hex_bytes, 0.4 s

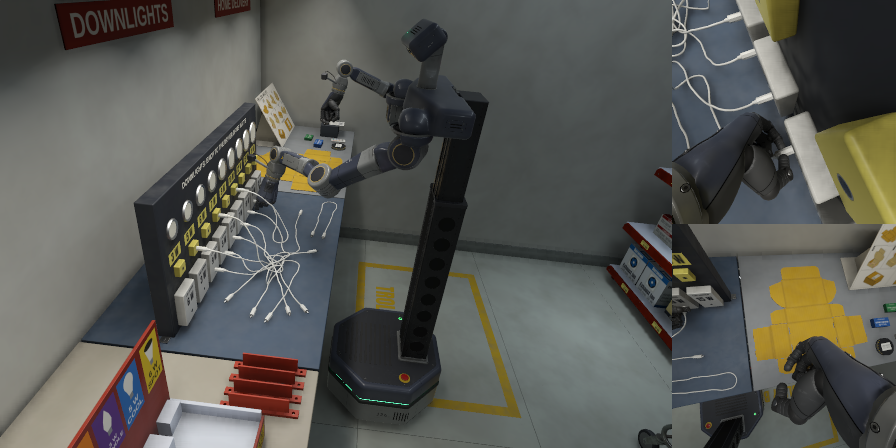R 24 547 1792, 23 82 -53, -65 53 55, 10, tips 17 29 106, 18 65 108, 6 43 75, -10 41 66, -21 39 59. L -258 813 1518, -35 78 52, 7 -53 85, 0, tips 17 -37 105, 18 -58 108, 6 -45 63, -11 -43 55, -22 -42 51. Base. Camera 850, 4 50 86, 100 -8 0

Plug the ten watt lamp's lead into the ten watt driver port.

805800801800800800E6C80080080080080080080080080080080080080080080081182B80C800800800FFF7EC8017FF8008008008008008008008008008008008007FB7FF7FE
